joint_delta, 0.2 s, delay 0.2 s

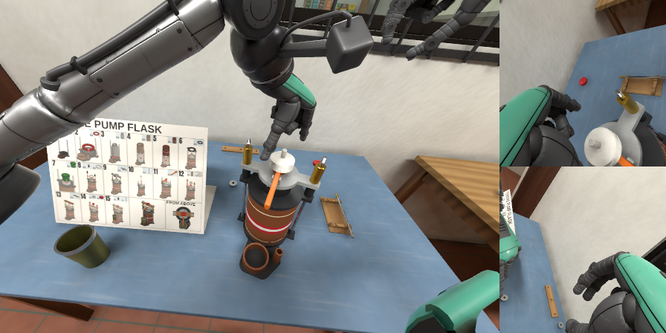R joints 141 88 -76 98 118 -85 -12, 433 -375 471, 28 20 -94, 77 54 35, 30, tips 15 24 124, 24 69 126, 6 69 125, -10 40 66, -22 39 59. L joints 103 1 -62 92 75 -82 20, 428 -197 302, 3 -2 -100, -38 92 -3, 70, tips 15 10 124, 16 -103 125, 5 -45 84, -10 -40 66, -21 -39 60. Torso joints 162. Base. Head -19 27. Camera 189 -30 471, 71 -29 -64, -31 -95 7

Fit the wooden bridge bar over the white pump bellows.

R489500509500500500500501t500500500i500501500m500500500r500500499l500500500 L496500500500498500499501t500501500i499498499m501502490r500500499l500500500 T502 B500500500
